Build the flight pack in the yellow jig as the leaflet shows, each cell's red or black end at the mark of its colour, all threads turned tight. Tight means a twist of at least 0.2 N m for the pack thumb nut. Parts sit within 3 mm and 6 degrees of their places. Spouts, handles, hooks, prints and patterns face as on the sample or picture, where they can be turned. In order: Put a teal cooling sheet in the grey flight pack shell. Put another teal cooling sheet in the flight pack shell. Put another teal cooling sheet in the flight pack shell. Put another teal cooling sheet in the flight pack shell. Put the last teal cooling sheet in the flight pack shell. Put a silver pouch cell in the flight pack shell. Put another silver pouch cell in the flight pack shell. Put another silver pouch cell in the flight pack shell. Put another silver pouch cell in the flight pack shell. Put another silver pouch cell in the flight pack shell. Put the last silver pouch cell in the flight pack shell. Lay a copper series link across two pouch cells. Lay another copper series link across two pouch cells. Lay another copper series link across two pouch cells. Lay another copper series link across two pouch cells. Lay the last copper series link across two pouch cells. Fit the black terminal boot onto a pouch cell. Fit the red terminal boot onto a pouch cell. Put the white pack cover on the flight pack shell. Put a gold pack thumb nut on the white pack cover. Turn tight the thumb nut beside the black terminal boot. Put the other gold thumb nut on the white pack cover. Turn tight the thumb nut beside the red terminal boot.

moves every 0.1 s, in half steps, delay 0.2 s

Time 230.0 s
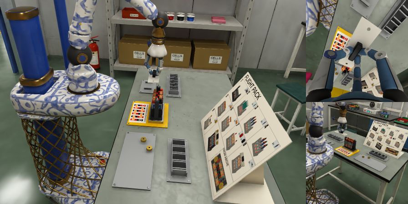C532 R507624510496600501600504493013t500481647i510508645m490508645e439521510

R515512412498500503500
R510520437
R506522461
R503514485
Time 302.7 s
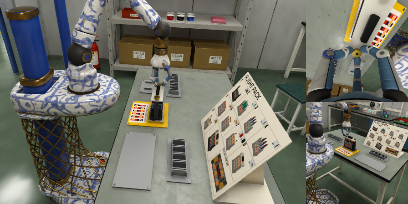C532 R511633501500600500403500523023t500480646i518507646m484511647e448527529

Ri500503500
Rt500499500i500503500
Rm499500500
hold
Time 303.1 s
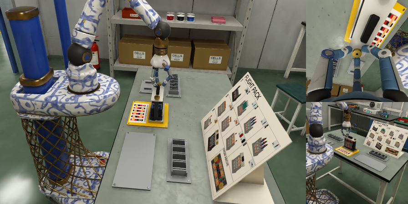C532 R511633501500600500403500522029t500478646i521509646m481512647e448527528

Rt500499501i500501500
hold
R500498500
R499490502490500501500e492510531
R498482503480494501500e487518556
R499486504483468503500e490516548
R500494500493438507500e496500507
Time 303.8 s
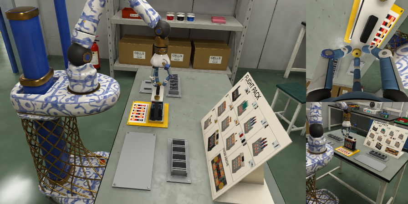C532 R511631500499600495402501522031t500476647i521512646m480512647e448528531

R499500497499410509500
R500500500502392511500
R500500500501382513500
R500500500501380513500
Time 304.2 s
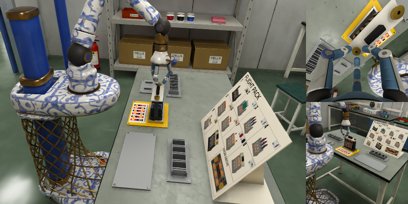C532 R511630501499599490404496473031t500476647i521512646m480512647e446528533

R500498500501382513500
R500498500502382511500
R500500500502382511500
R500500500501382513500
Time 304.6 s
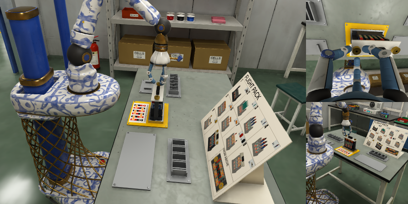C532 R511630501499599490459490409031t500476647i521512646m480512647e445525524

R500500500500382512500
R500500500501382513500
R498500499501382513500
R500500500501380513500
